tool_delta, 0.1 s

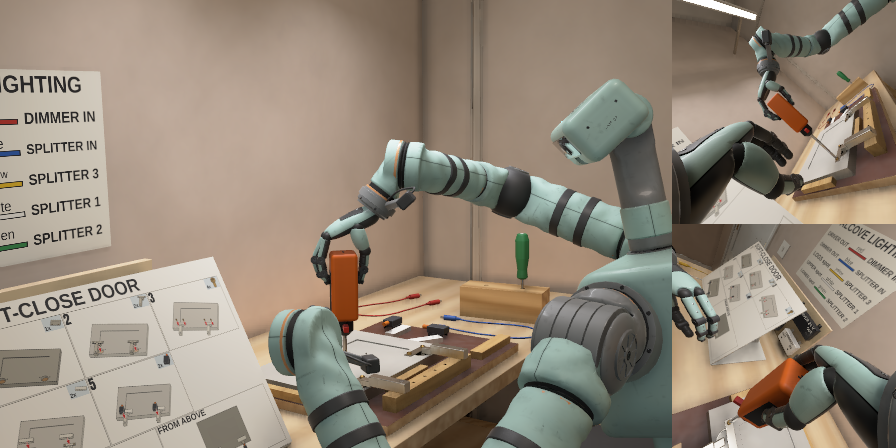R 4 268 1237, -2 100 -8, -100 -2 3, 38, tips 10 12 104, 17 62 105, 3 64 105. L -29 342 1084, 0 77 64, 0 64 -77, 22, tips 13 -22 104, 18 -56 105, 4 -57 106. Base. Camera 490, 0 15 99, 100 2 0

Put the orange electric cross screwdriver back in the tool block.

R500500501501501486485t507511499i500496499m500495498 L500500500t500500500i500500500m500500500 B500500500
